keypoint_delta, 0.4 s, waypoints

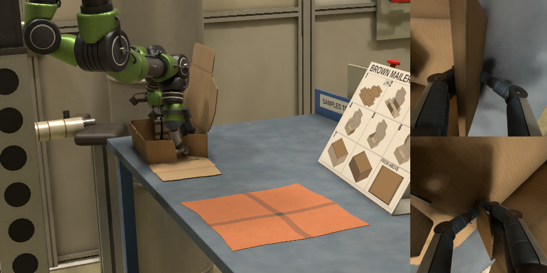R -71 510 1869, 24 94 26, 34 -33 88, 0, tips 0 -7 144, 12 8 146, -12 7 147. L -160 514 2055, 7 96 -25, -25 26 93, 8, tips 0 9 141, 12 -16 146, -12 -16 146. Base. Camera 536, -1 25 97, 100 4 0

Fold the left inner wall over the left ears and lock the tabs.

R500501500501499499501499499t500510496i500487494m500480489 L498502509505494477501496492t500485494i500517493m500518492 B500500500
